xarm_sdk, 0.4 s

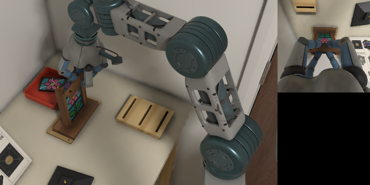R 612 -61 231, 16 5 -99, 44 89 12, 28, tips 0 -23 155, 24 0 156, 0 24 156, -22 0 155. Base. Camera -13 368 1064, 43 -46 -77, -72 -69 1
arm.set_servo_cartesian([612.0, -60.8, 231.0, 172.9, 7.0, 152.7])
arm.set_gripper_position(148)
arm.move_thumb(0.0, -23.4, 155.1)
arm.move_index(24.3, 0.0, 155.6)
arm.move_middle(0.0, 23.5, 155.6)
arm.move_ring(-21.8, 0.0, 155.4)
base.move(0.0, 0.0, 0.0)

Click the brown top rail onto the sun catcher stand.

arm.set_servo_cartesian([650.7, -51.8, 249.3, 179.9, 0.1, 153.2])
arm.set_gripper_position(71)
arm.move_thumb(0.0, -5.1, 145.9)
arm.move_index(-8.5, 1.0, 134.7)
arm.move_middle(2.0, -9.4, 134.6)
arm.move_ring(8.1, 1.0, 136.5)
